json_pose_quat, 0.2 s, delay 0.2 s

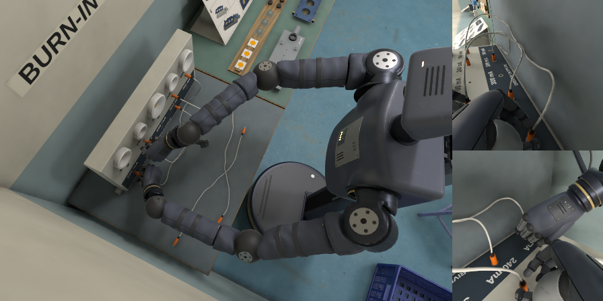R 723 71 143, 72 -40 -56, 18 90 -40, 9, tips 15 31 125, 15 66 125, 6 44 74, -10 40 65, -21 39 59. L 743 172 52, 79 -8 -61, 20 97 14, 8, tips 15 -30 124, 15 -65 125, 6 -43 74, -10 -40 66, -21 -39 59. Base. Camera 429 367 1105, 2 -34 -94, -97 -24 6
{"right": {"position": [0.723, 0.071, 0.143], "rotation": [0.409, -0.002, 0.884, -0.225], "gripper": 0.009, "thumb": [0.015, 0.031, 0.125], "index": [0.015, 0.066, 0.125], "middle": [0.006, 0.044, 0.074], "ring": [-0.010, 0.040, 0.065], "little": [-0.021, 0.039, 0.059]}, "left": {"position": [0.743, 0.172, 0.052], "rotation": [0.442, 0.122, 0.888, 0.016], "gripper": 0.008, "thumb": [0.015, -0.030, 0.124], "index": [0.015, -0.065, 0.125], "middle": [0.006, -0.043, 0.074], "ring": [-0.010, -0.040, 0.066], "little": [-0.021, -0.039, 0.059]}, "base": [0.000, 0.000, 0.000]}

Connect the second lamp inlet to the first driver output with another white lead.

{"right": {"position": [0.723, 0.070, 0.142], "gripper": 0.000, "thumb": [0.015, 0.038, 0.124], "index": [0.016, 0.059, 0.125], "middle": [0.006, 0.044, 0.075], "ring": [-0.010, 0.040, 0.066], "little": [-0.021, 0.039, 0.060]}, "left": {"position": [0.743, 0.172, 0.051], "gripper": 0.000, "thumb": [0.015, -0.036, 0.124], "index": [0.016, -0.057, 0.126], "middle": [0.006, -0.043, 0.075]}}
